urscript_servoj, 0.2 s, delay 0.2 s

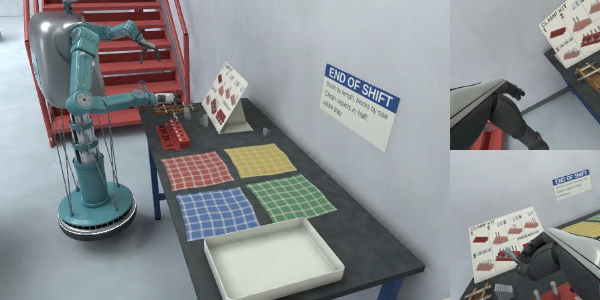R joints -30 39 4 122 -26 -20 130, 419 -336 157, 72 53 -44, 65 -75 15, 7, tips 15 36 124, 21 58 125, 5 59 125. L joints 70 31 -69 118 38 -97 73, 473 98 249, 0 0 -100, -100 0 0, 96, tips 15 12 123, 21 -106 124, 4 -106 125. Torso joints 396. Base. Camera -324 -1927 834, 49 72 -49, 84 -55 2
servoj([-0.5160, 0.6728, 0.0665, 2.1216, -0.4600, -0.3471, 2.2664]) # right
rq_move(236) # right
set_thumb([0.015, 0.036, 0.124]) # right
set_index([0.021, 0.058, 0.125]) # right
set_middle([0.005, 0.059, 0.125]) # right
servoj([1.2166, 0.5469, -1.2015, 2.0512, 0.6691, -1.6949, 1.2675]) # left
rq_move(0) # left
set_thumb([0.015, 0.012, 0.123]) # left
set_index([0.021, -0.106, 0.124]) # left
set_middle([0.004, -0.106, 0.125]) # left
set_torso([0.396])
set_base([0.000, 0.000, 0.0000])

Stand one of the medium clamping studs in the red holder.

servoj([-0.5418, 0.4427, 0.2460, 2.0023, -0.4894, -0.0550, 2.3296]) # right
rq_move(255) # right
set_thumb([0.016, 0.046, 0.121]) # right
set_index([0.021, 0.051, 0.123]) # right
set_middle([0.005, 0.056, 0.124]) # right
